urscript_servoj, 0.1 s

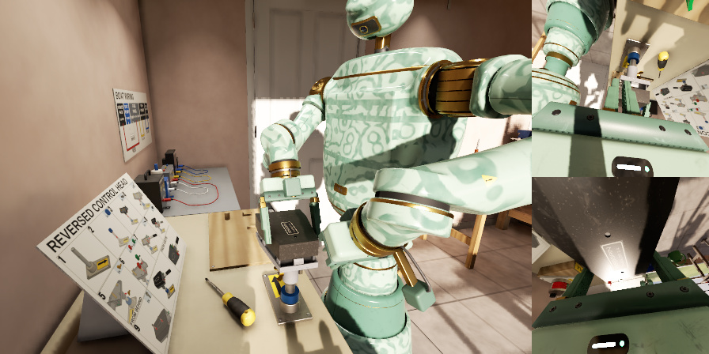R joints 49 -9 -58 87 77 -109 25, 398 169 188, 7 43 -90, -99 17 0, 96. L joints 89 75 -108 105 145 -70 -68, 372 287 192, -11 -63 -77, 98 -17 0, 8. Torso joints 407. Base. Camera 635 599 455, -37 -89 -28, -92 38 -1
servoj([0.8614, -0.1537, -1.0210, 1.5146, 1.3428, -1.8956, 0.4416]) # right
rq_move(32) # right
servoj([1.5564, 1.3057, -1.8793, 1.8374, 2.5362, -1.2272, -1.1902]) # left
rq_move(237) # left
set_torso([0.407])
set_base([0.000, 0.000, 0.0000])

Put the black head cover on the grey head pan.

servoj([0.8504, -0.1514, -1.0258, 1.5035, 1.3234, -1.8716, 0.4169]) # right
rq_move(45) # right
rq_move(255) # left
set_base([0.000, 0.000, -0.0003])
